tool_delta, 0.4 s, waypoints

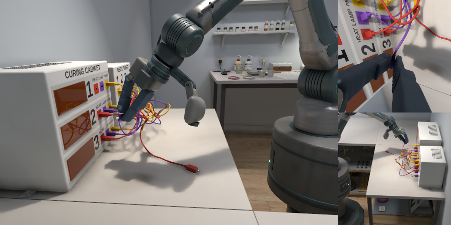R -118 174 542, -60 79 8, 68 56 -48, 9. Base. Camera 314, -1 30 96, 100 3 0

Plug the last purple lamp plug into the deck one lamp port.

R523456490543533518491 B500500500
